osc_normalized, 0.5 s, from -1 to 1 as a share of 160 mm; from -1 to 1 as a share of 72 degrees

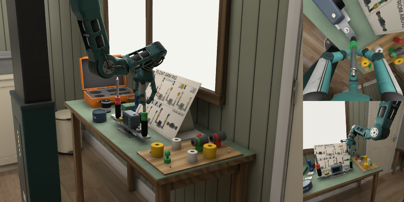R 387 113 190, 0 0 -100, 40 -91 0, 16, tips 0 -17 152, 15 8 153, -12 7 153. Base. Camera -345 -1297 635, 46 85 -27, 88 -48 0

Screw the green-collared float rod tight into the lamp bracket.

[0.000, 0.000, -0.004, -0.004, 0.002, -0.576, 1.00, 0.000, 0.080, -0.040, -0.112, -0.067, -0.065, 0.102, -0.057, -0.066, 0.000, 0.000, 0.000]
